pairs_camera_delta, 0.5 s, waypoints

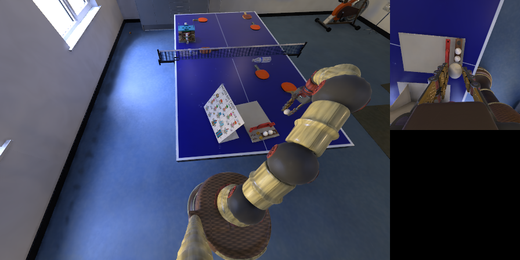R 640 -133 893, 1 49 87, 38 81 -45, 36. Base. Head -3 60. Camera 1039, 0 -49 -87

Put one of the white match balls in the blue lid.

position x=-199 y=-1 z=-6 rotation rx=-0.3 ry=-10.3 rz=-17.8 grip=-1 | base forward=+0 left=+0 turn_left=+0.0
